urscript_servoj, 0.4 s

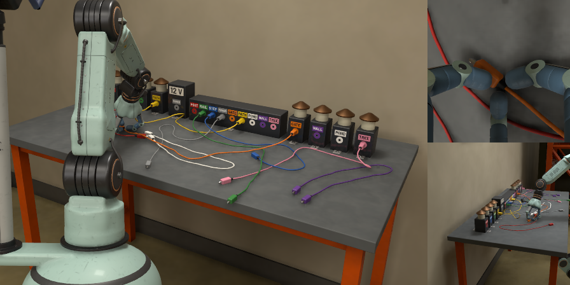R joints 7 2 115 39 33 109, 506 22 7, 39 27 -88, -73 -50 -47, 17, tips 0 -16 131, 14 8 132, -14 8 132. Torso joints 17. Base. Camera -1051 -278 582, 93 -1 -37, -1 -100 2
servoj([0.1213, 0.0363, 2.0116, 0.6733, 0.5709, 1.9053])
rq_move(225)
set_thumb([0.000, -0.016, 0.131])
set_index([0.014, 0.008, 0.132])
set_middle([-0.014, 0.008, 0.132])
set_torso([0.017])
set_base([0.000, 0.000, 0.0000])

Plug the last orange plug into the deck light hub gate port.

servoj([0.1209, 0.0503, 2.0175, 0.6880, 0.5572, 1.8874])
rq_move(239)
set_thumb([0.000, -0.013, 0.132])
set_index([0.010, 0.006, 0.132])
set_middle([-0.010, 0.006, 0.132])
set_base([0.000, 0.000, 0.0003])
